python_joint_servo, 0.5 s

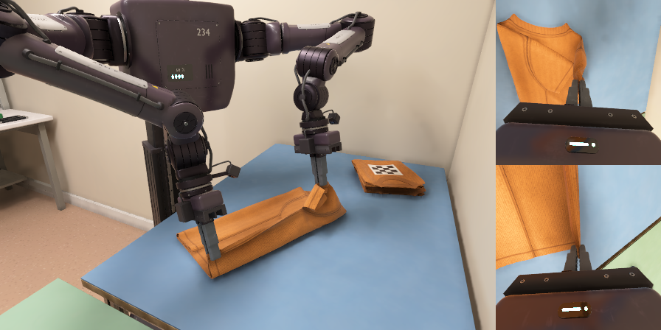R joints 93 34 -120 118 -57 -33 74, 438 -109 52, 39 3 -92, 92 7 39, 4. L joints 100 58 -112 129 -72 -19 74, 405 211 115, 25 2 -97, 96 9 25, 2. Torso joints 741. Base. Camera 887 -313 431, -78 50 -37, 54 84 0
right.servo_j([1.629, 0.595, -2.095, 2.066, -0.998, -0.578, 1.297])
right.gripper.move(0.004)
left.servo_j([1.737, 1.006, -1.955, 2.254, -1.255, -0.328, 1.295])
left.gripper.move(0.002)
torso.move(0.741)
base.move(0.000, 0.000, 0.000)

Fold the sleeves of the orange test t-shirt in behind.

right.servo_j([1.608, 0.588, -2.173, 2.133, -0.916, -0.782, 1.319])
right.gripper.move(0.006)
left.servo_j([1.671, 1.043, -2.037, 2.406, -1.202, -0.586, 1.374])
left.gripper.move(0.001)
